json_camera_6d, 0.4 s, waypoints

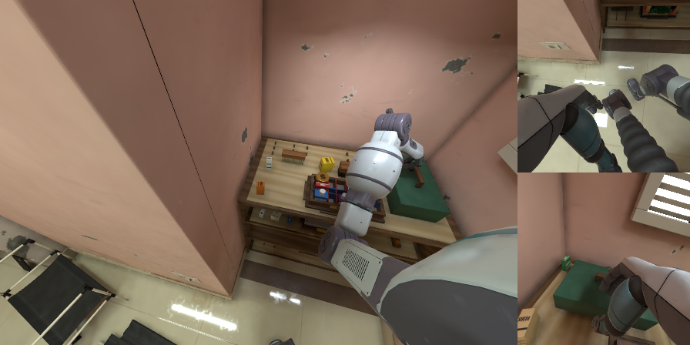R 589 -48 796, 11 43 90, 93 27 -25, 55, tips 21 20 153, 34 96 154, 9 96 155. L -126 646 501, 32 95 0, 25 -8 -96, 119, tips 21 14 152, 30 -130 154, 6 -130 154. Base. Camera 1476, 0 -66 -75
{"right": {"position": [0.589, -0.048, 0.796], "rotation": [0.350, -0.861, 0.370, 0.930, 0.271, -0.248], "gripper": 0.055, "thumb": [0.021, 0.020, 0.153], "index": [0.034, 0.096, 0.154], "middle": [0.009, 0.096, 0.155]}, "left": {"position": [-0.126, 0.646, 0.501], "rotation": [0.913, -0.310, 0.264, 0.251, -0.083, -0.964], "gripper": 0.119, "thumb": [0.021, 0.014, 0.152], "index": [0.030, -0.130, 0.154], "middle": [0.006, -0.130, 0.154]}, "base": [0.000, 0.000, 0.000]}

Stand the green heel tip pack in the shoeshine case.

{"right": {"position": [0.727, -0.103, 0.851], "rotation": [0.285, -0.936, 0.207, 0.946, 0.241, -0.214], "gripper": 0.056, "thumb": [0.021, 0.020, 0.153], "index": [0.034, 0.096, 0.154], "middle": [0.009, 0.096, 0.155]}, "left": {"position": [-0.126, 0.646, 0.501], "rotation": [0.913, -0.310, 0.264, 0.251, -0.084, -0.964], "gripper": 0.119, "thumb": [0.021, 0.013, 0.152], "index": [0.030, -0.130, 0.154], "middle": [0.006, -0.130, 0.154]}, "base": [0.000, 0.000, 0.000]}
